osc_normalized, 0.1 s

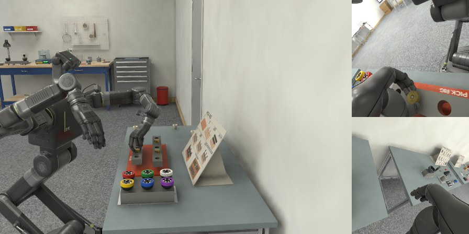R 474 -431 320, 0 0 -100, 88 -47 0, 96, tips 15 -12 123, 21 106 124, 4 106 125, -13 107 122, -28 104 102. L 421 84 92, 0 0 -100, 47 88 0, 22, tips 17 -28 124, 25 -65 125, 6 -64 125, -10 -43 56, -22 -42 51. Base. Camera 1073 -1407 706, -27 93 -26, 96 28 -1

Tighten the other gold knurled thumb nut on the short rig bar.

[-0.002, -0.002, 0.000, 0.000, 0.000, 0.000, -1.00, 0.000, 0.000, 0.000, 0.000, 0.000, 0.000, 0.000, 0.000, 0.000, 0.000, 0.000, 0.000, 0.000, 0.000, 0.000, 0.000, 0.000, 0.000, 0.006, -0.001, 0.268, 0.52, 0.000, 0.000, 0.000, 0.000, 0.000, 0.000, 0.000, 0.000, 0.000, 0.000, 0.000, 0.000, 0.000, 0.000, 0.000, 0.000, 0.000, 0.000]
